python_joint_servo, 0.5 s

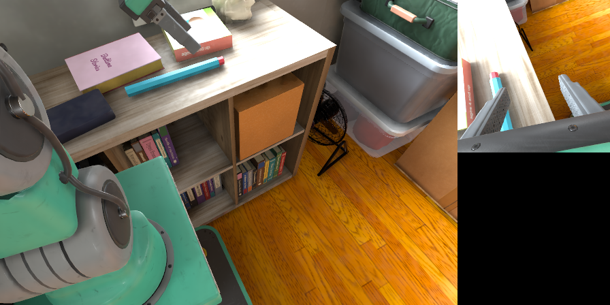R joints -81 2 5 110 55 47 -139, 327 345 952, 56 -7 -83, -12 -99 0, 73. Torso joints 394. Camera 190 -170 1245, 22 55 -81, 90 -44 -5
arm.servo_j([-1.415, 0.035, 0.089, 1.921, 0.962, 0.817, -2.419])
arm.gripper.move(0.073)
torso.move(0.394)

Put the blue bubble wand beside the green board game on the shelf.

arm.servo_j([-1.502, 0.260, 0.131, 1.751, 0.854, 0.765, -2.303])
arm.gripper.move(0.068)
